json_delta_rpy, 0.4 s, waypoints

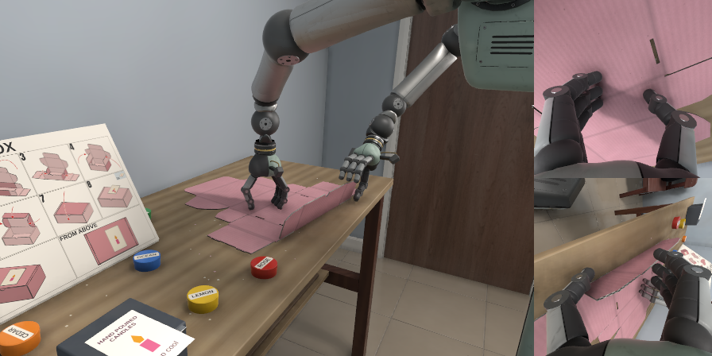R 412 -133 61, -3 76 -65, -3 65 76, 86, tips 0 -52 145, 23 51 147, 0 51 147, -23 51 147. L 591 63 20, 0 -1 -100, 49 87 -1, 60, tips 0 40 145, 23 -38 147, 0 -38 147, -23 -38 147. Base. Camera -56 865 423, 59 -75 -30, -78 -63 2

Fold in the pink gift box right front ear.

{"right": {"position": {"x": 47.8, "y": 5.5, "z": -0.8}, "rotation": {"roll": -0.2, "pitch": -2.5, "yaw": 5.6}, "thumb": {"thumb_x": 0.0, "thumb_y": -0.8, "thumb_z": -0.2}, "index": {"index_x": 0.0, "index_y": -0.2, "index_z": -0.1}, "middle": {"middle_x": 0.0, "middle_y": -0.2, "middle_z": -0.1}, "ring": {"ring_x": 0.0, "ring_y": -0.2, "ring_z": -0.1}}, "left": {"position": {"x": -2.6, "y": 0.8, "z": -19.1}, "rotation": {"roll": 0.0, "pitch": 0.1, "yaw": -0.5}, "grip": 0.51, "thumb": {"thumb_x": 0.0, "thumb_y": 1.9, "thumb_z": 0.0}, "index": {"index_x": 0.0, "index_y": -3.7, "index_z": 0.9}, "middle": {"middle_x": 0.0, "middle_y": -3.6, "middle_z": 1.0}, "ring": {"ring_x": 0.0, "ring_y": 0.3, "ring_z": 0.6}}, "base": {"forward": 0.2, "left": 0.0, "turn_left": 0.0}}
